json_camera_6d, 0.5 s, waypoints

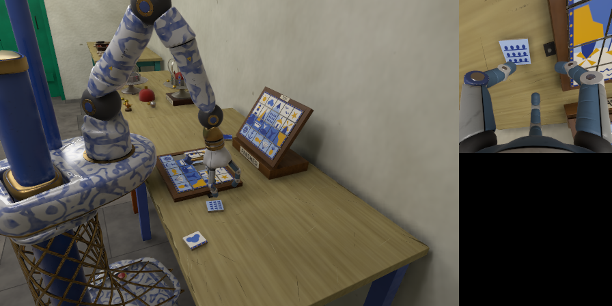R -29 109 1000, 11 87 49, 38 -49 79, 72, tips 0 -44 147, 38 22 147, -38 22 146. Base. Camera 626, 4 -88 -47
{"arm": {"position": [-0.029, 0.109, 1.000], "rotation": [-0.920, -0.100, 0.380, 0.378, -0.488, 0.787], "gripper": 0.072, "thumb": [0.000, -0.044, 0.147], "index": [0.038, 0.022, 0.147], "middle": [-0.038, 0.022, 0.146]}, "base": [0.000, 0.000, 0.000]}

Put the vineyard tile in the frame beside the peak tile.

{"arm": {"position": [-0.027, 0.132, 0.978], "rotation": [-0.944, -0.080, 0.320, 0.316, -0.491, 0.811], "gripper": 0.072, "thumb": [0.000, -0.044, 0.147], "index": [0.039, 0.023, 0.147], "middle": [-0.038, 0.022, 0.146]}, "base": [0.000, 0.000, 0.000]}
